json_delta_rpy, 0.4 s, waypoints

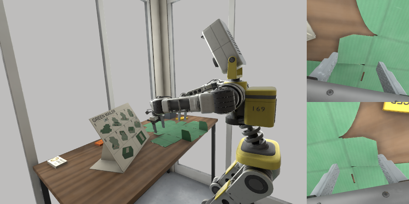R 500 -295 46, 2 16 -99, -14 -98 -16, 78. L 542 -4 46, -2 -16 -99, -14 -98 16, 79. Base. Camera -95 848 438, 62 -77 -17, -79 -61 -7

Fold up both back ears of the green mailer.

{"right": {"position": {"x": -0.3, "y": -4.4, "z": -11.9}, "rotation": {"roll": 13.4, "pitch": -1.9, "yaw": -0.2}}, "left": {"position": {"x": 0.4, "y": 4.6, "z": -12.2}, "rotation": {"roll": -13.6, "pitch": 1.8, "yaw": -0.3}}, "base": {"forward": -0.2, "left": 0.0, "turn_left": 0.0}}
